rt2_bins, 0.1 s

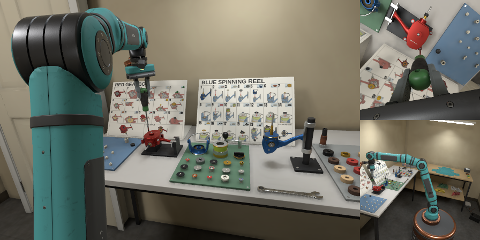R 797 224 238, 0 -1 -100, -73 68 -1, 31. Base. Camera -18 -216 430, 89 31 -33, 31 -95 -7

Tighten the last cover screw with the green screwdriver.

0 128 127 128 128 128 169 255 128 128 128
